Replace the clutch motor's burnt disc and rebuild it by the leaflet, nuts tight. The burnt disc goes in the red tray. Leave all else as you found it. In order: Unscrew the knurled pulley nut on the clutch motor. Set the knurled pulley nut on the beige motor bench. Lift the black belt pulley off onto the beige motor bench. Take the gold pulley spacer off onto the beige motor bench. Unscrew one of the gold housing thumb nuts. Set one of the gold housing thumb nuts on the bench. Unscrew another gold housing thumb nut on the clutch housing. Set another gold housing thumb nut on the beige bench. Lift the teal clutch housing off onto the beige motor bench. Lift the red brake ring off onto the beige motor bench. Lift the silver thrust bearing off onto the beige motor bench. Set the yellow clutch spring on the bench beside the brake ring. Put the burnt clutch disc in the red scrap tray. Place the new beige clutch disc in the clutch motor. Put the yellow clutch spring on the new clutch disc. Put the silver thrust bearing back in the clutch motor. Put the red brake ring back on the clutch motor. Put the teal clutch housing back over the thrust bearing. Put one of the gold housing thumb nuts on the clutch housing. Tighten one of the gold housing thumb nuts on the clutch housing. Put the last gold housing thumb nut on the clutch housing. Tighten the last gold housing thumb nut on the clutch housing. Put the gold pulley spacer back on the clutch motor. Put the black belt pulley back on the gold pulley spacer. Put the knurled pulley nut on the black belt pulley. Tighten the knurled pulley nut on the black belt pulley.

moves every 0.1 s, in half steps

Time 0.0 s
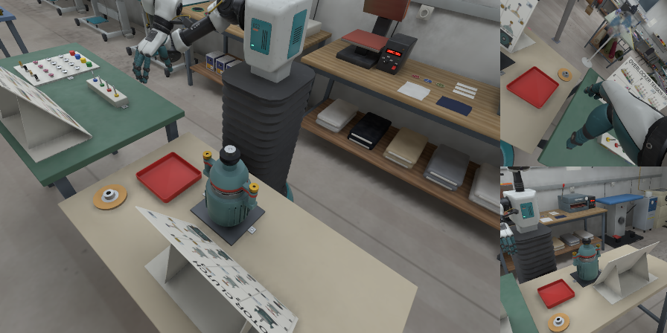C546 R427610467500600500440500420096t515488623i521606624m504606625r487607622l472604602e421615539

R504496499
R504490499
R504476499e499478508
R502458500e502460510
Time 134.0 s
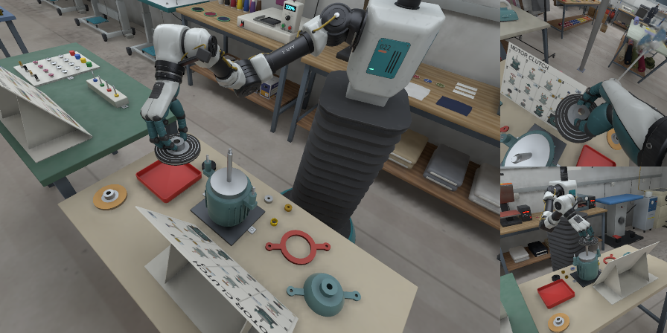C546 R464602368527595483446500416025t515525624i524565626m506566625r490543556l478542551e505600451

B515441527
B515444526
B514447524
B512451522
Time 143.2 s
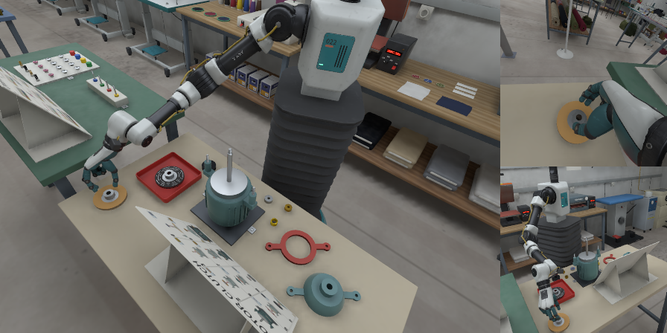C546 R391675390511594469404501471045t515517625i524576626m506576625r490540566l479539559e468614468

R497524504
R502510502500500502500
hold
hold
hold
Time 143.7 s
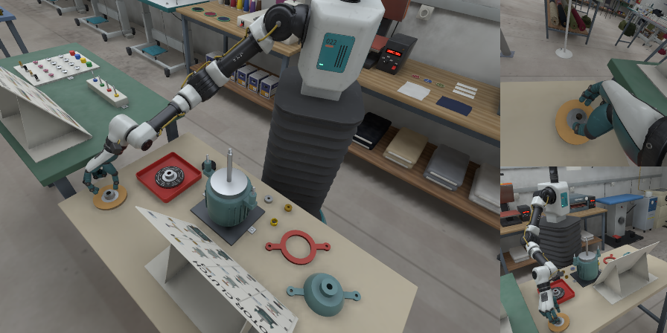C546 R391678390510595469404500471045t515517625i524576626m506576625r490540566l479539559e469616466

hold
R504514503
R505530505
R505538505
R504530501
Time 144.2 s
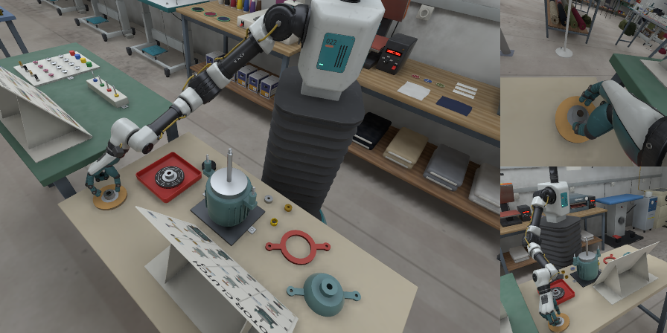C546 R391682391510595469404500471045t515517625i524576626m506576625r490540566l479539559e471617463

R504516501
R504504501
hold
Rt500507500i500493500m500494500
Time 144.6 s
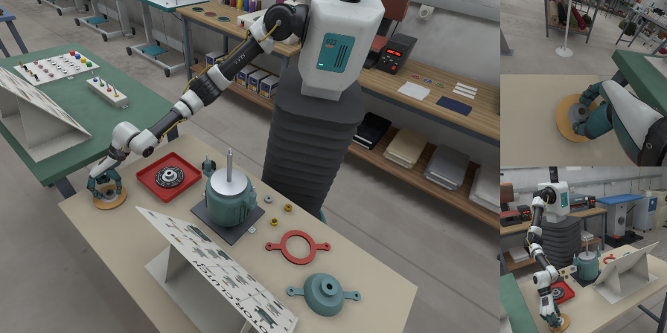C546 R391685390510595469404500471045t515517625i524576626m506576625r490540566l479539559e472618461

Rt500513500i500487500m500488500
Ri500488500m500488500
Rt501503499i499497499m500498499
Rt501509497i499497498m500498498r500500498l500500499
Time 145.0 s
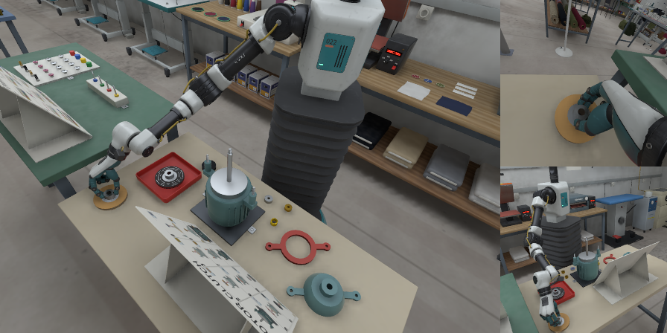C546 R391685391510595469404500471029t515524625i524567626m506568625r490540566l479539559e472618462

Rt502517495i498494498m500495497r500500497l501500497
Rt502520494i499491497m500492497
Rr500500497l501501497
Rt502519494i499489497m499490497r500500497
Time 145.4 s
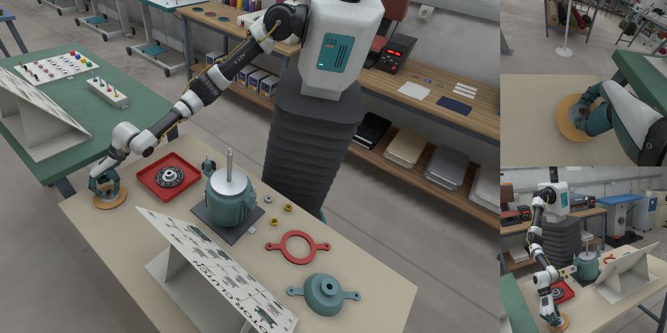C546 R391685391510595469404500471025t515527624i524567625m507568625r490540562l479540556e472618461

Rl500500498
Rr500500497l500500498
hold
Rt501519495r500501497l500501498
hold
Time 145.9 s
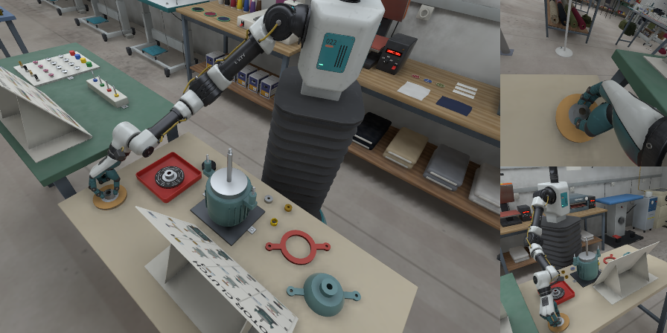C546 R391685391510595469404500471025t515527624i524566625m506568625r490540559l479540553e472618461

R504494503
Ri498491498r499501499l500501498
hold
hold
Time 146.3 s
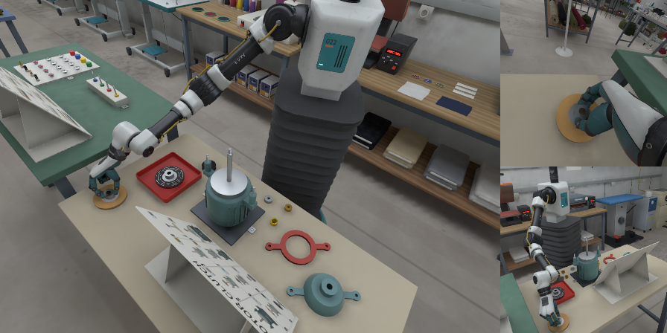C546 R391685391510595469404500471025t515527624i524566625m506568625r490541557l478541552e472618462

R504468501r500501499
R504438499
R511398494500496502500
R523376485500488500500
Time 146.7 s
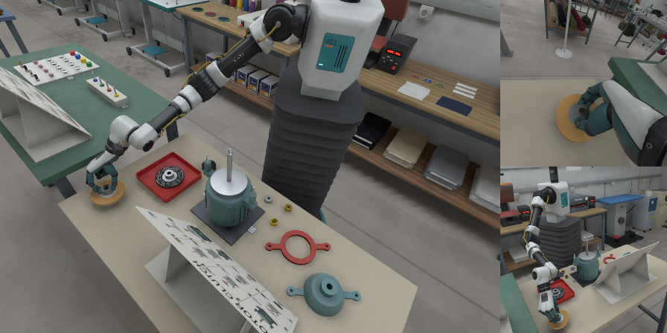C546 R391676390510595469404500471025t515527624i524566625m505568625r490542556l478542551e469616468

R541366470500476500500
R560370455500464500500
R574382441500458500500
R581388432500456498500
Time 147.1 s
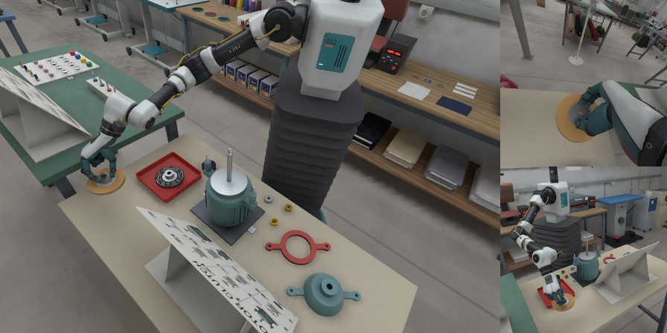C546 R399656384513595471410499456025t515527624i524566625m505568625r490542556l478542551e461605476

R584392428500456498500
R584392428500456498500
R582390428498456500500
R578390431498456500500
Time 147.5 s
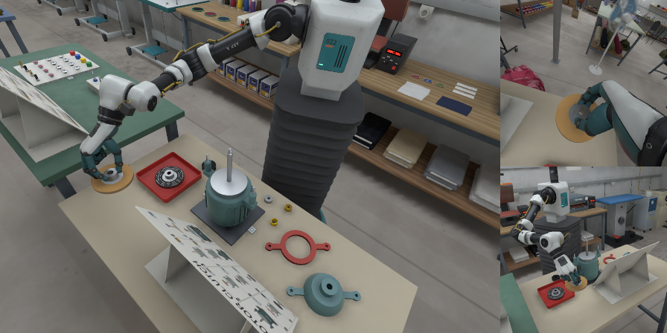C546 R416634370522595477428500431025t515527624i524566625m505568625r490542556l478542551e459602470

R575384433500456500500
R573382434500458500500
R568384438500462500500
R559390444500468500500
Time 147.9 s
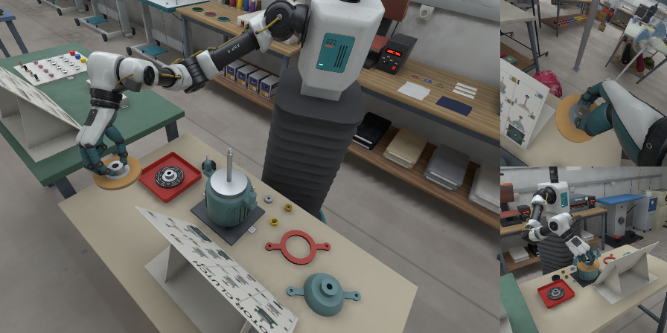C546 R429614358528595483449500414025t515527624i524566625m505568625r490542556l478542551e461602453

R545412460500480498500t500519494r500501500
R530436474500490500500
R516466490
hold
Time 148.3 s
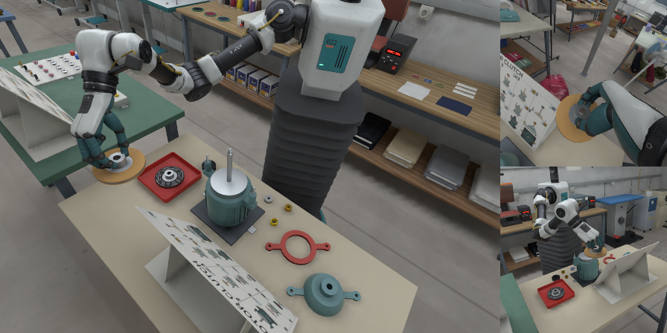C546 R435602352529595486457500410025t514527624i524566625m505568625r490543556l478542551e464600439

R504494503
hold
hold
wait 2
R504496501
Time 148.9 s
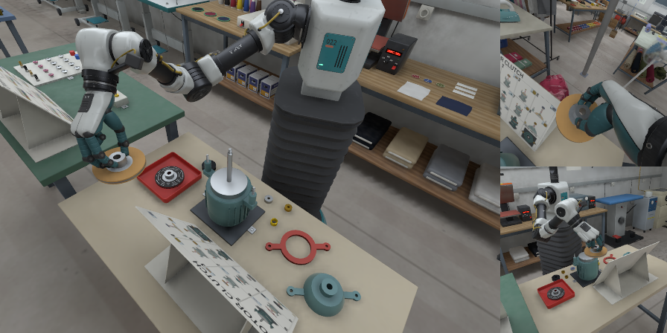C546 R436601351529595486457500410025t514527624i524566625m505568625r490543556l478542551e464600439

hold
hold
B500502499
B498508496
B496518491
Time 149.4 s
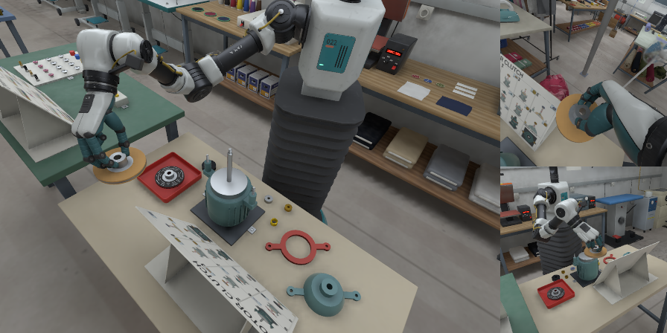C546 R436602352529595486457500410025t514527624i524566625m505568625r490543556l478542551e465600439

B493529486
B492538482
B490545479
R504496503500500500500 B489552475
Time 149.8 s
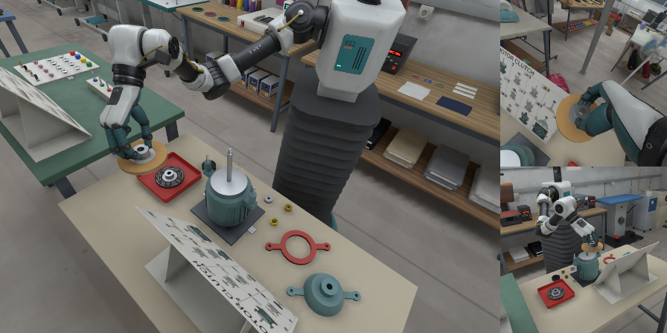C546 R448601360528595484452500412025t514527624i524566625m505568625r490543556l478542551e479600444

B488558473
B488561471
B487565469
B486565469
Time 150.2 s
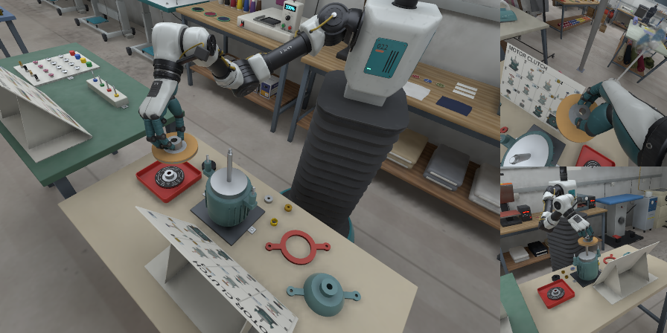C546 R463601369527595482446500416025t514527624i524566625m505568625r490543556l478542551e503600451

B486564470
B487561471
B488558472
B490552475
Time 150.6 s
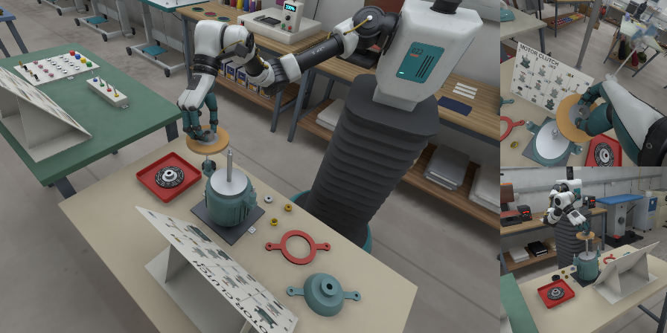C546 R484601378525595480438500421025t514527624i524566625m505568625r490543556l478542551e528600457

B491544479
R498498500 B492537482
B494526487
Rt502518494m501489496 B496518492
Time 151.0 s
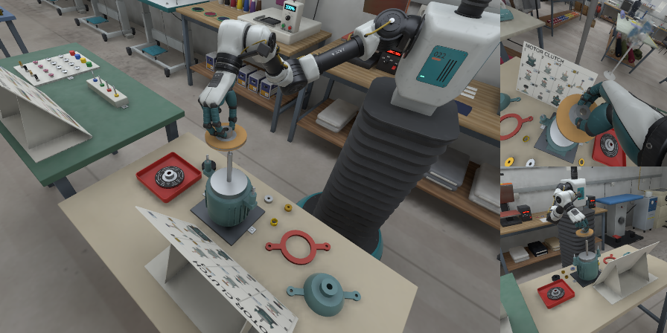C546 R494601382524595479435500424024t513528624i524565625m505568625r490543556l478542551e544600459

hold
hold
hold
hold
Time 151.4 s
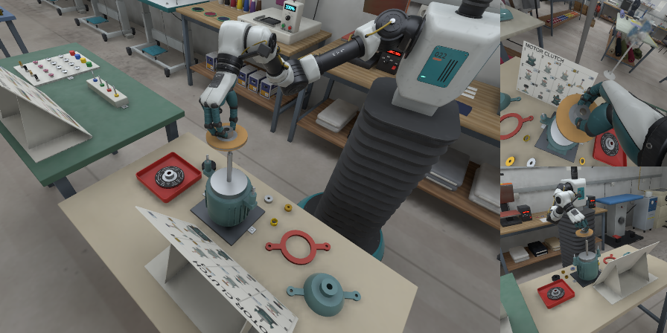C546 R494602382525595479434500425024t513527624i524565625m507568625r490543556l478542551e546600459

hold
Rt503519494m499489496
hold
hold
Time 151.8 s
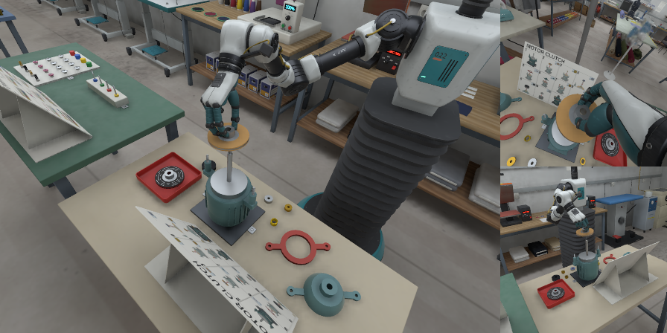C546 R495601382524595479434500425024t514528624i524565625m506568625r490543556l478542551e546600459

hold
hold
hold
hold
R509506495
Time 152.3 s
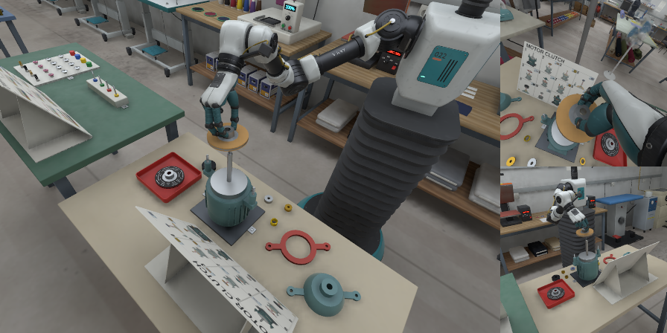C546 R494601382525595479434500425024t514528624i524565625m506568625r490543556l478542551e546600459

R513520492500498500500
R513530492
R509526495
R506516499
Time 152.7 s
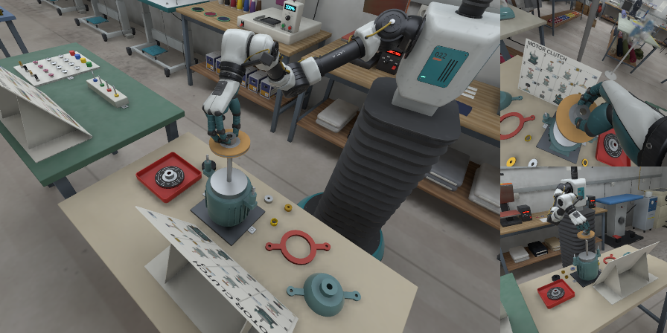C546 R496606381525595479435500424024t514528624i524565625m506568625r490543556l478542551e547602459

hold
hold
hold
R504506499502500502500
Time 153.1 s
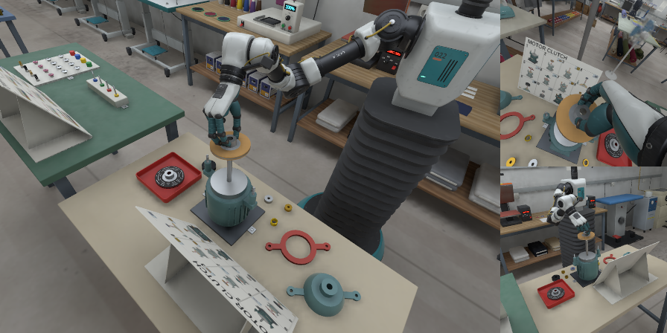C546 R496607381525595479435500424024t514528624i524565625m506568625r490543556l478542551e548603460

R507520497501500504500
R507536497503500507500
R506546499503500509500
R504560501
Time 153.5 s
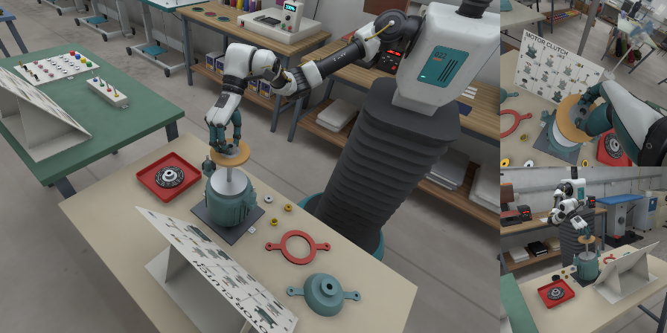C546 R497615380521596481435499424024t514528624i524565625m506568625r490543556l478542551e550606460

R504576503501500504500
R504586501
R504588501
R502582500
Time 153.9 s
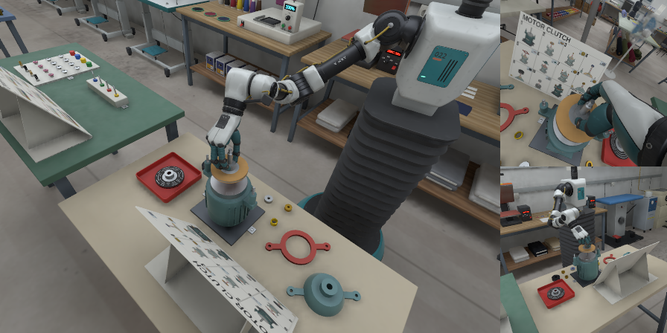C546 R497632380520596481435499424024t514528624i524565625m506568625r490543556l478542551e554613463

R502574500
R504556501
R504536503
R504516501
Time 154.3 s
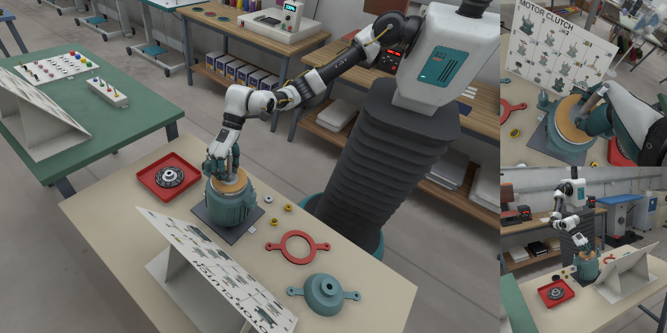C546 R497642380520596481435499424024t514528624i524565625m506568625r490543556l478542551e557616464

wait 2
R504498501
hold
Rt501509498i499496499m500494498
R504496501t499500500i500499500m500499500
Rt500498500i500502500m500502500
Rt500496500i500504500m500504500
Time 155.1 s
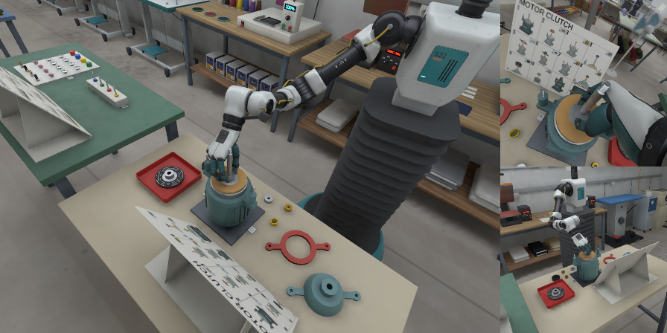C546 R496642380520596481435498424027t514525624i524566625m506569625r490543556l478542551e557616464

R504492501t500496500i500505500m500505500
R504482501m500503500
R504462499i500504500r500498503l500498504
R504438499t501498500r500497504l500499503
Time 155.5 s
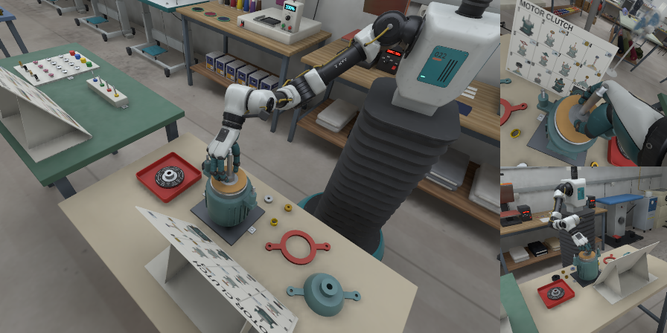C546 R497641380521596481435499424035t514522624i524571625m506573625r490543556l478542551e557616464

R504414499r500498506l501498506
R504396501l501499504
R514394490t500503500i500498500m500499500r500500506l501499505
R535408471t501510499i500495499m500496499r500500502l500500501
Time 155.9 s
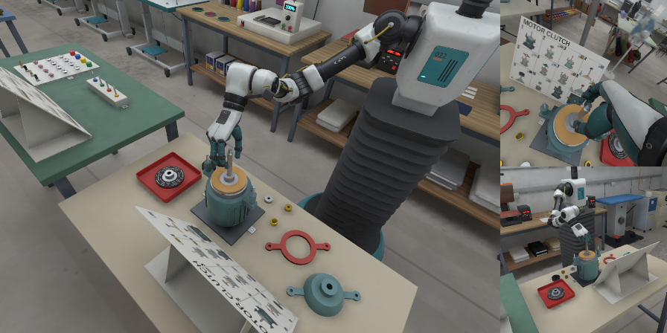C546 R497623380520596481435498424037t515521624i524573625m506573625r490540563l479539558e553611462

R561440457500502500500t500504500i500498500m500498500r500500502l500500502
R582474452500504500500t501510498i499494499m500494499r500500499l500500499
R594516470500504498500t499495501i500502501m500501501r500500501l500500501
R598552495500504498500
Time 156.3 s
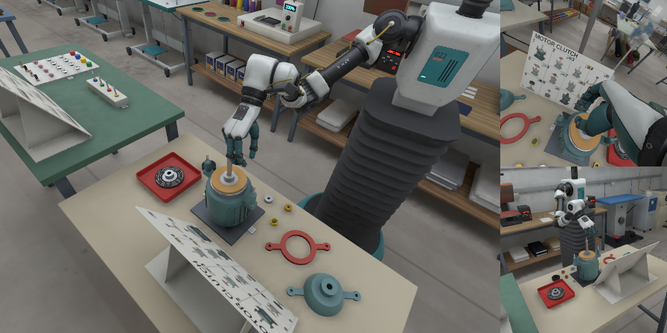C546 R510617372519596480434498425024t516529623i523568625m506568624r490540565l479539558e558615453

R591582524500504498500
R577600548500506500500t500497500i500501500r500500501
R561606562
R548602568498504498500
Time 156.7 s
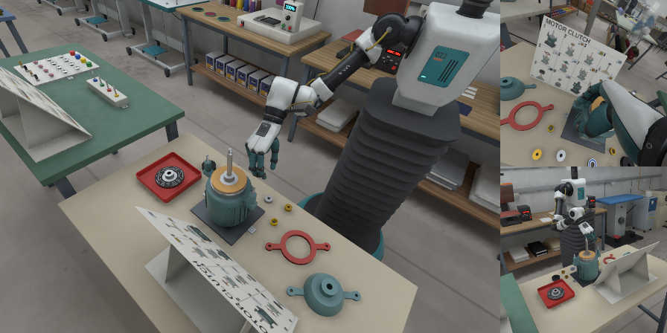C546 R525635379519596480431498428034t515522624i523571626m506571625r490540566l478539559e568627468

R533588560
R520568542
R517548519
R528536500500504500500
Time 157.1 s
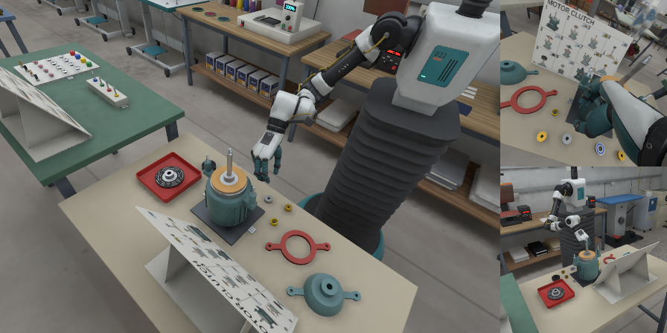C546 R529649388520596479430498428034t515522624i523571626m506571625r490540566l478539559e573628483

R545542485500510498500
R555558470500516498500
R550576453498522498500
R534584437498526498500
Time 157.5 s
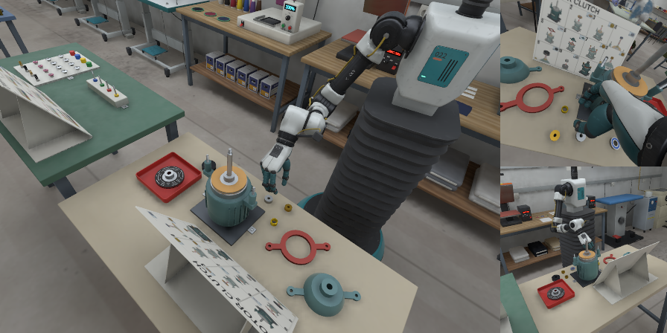C546 R538660383519595477424499435034t515522624i523571626m506571625r490540566l478539559e589638475

R511584431498526498500
R492580436498522498500
R483570455498516498500
R487554478
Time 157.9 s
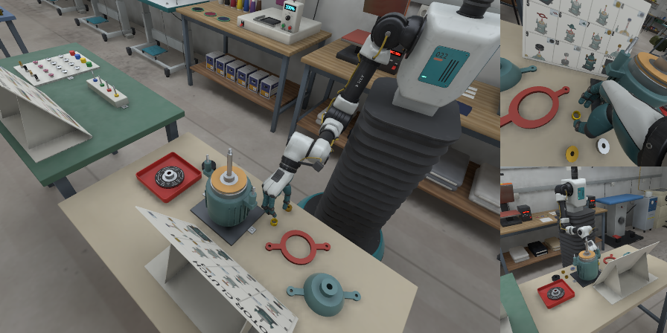C546 R538675371518595473416501446034t515522624i523571626m506571625r490540566l478539559e600641460

R495534493
R500514500
hold
hold
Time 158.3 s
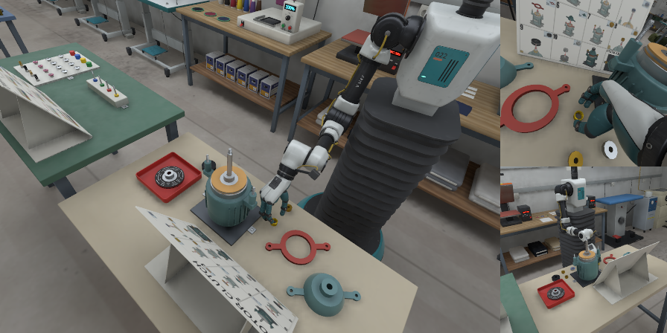C546 R537680370518595472415501448034t515522624i523571626m506571625r490540566l478539559e600641459

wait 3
R500496500
hold
R500496500
hold
hold
R500514500
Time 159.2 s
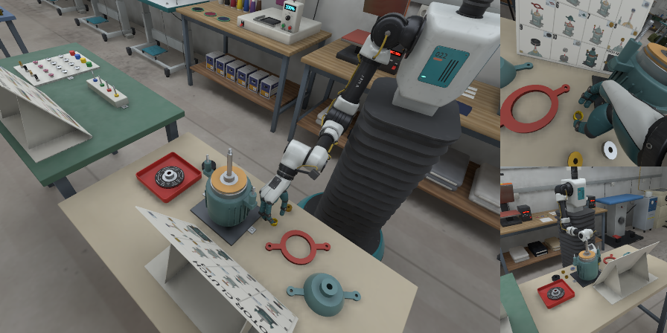C546 R537680370517595472415500448034t515522624i523571626m506571625r490540566l478539559e600641459

R500532500
R502540500
R502532500
R502518500500500502500
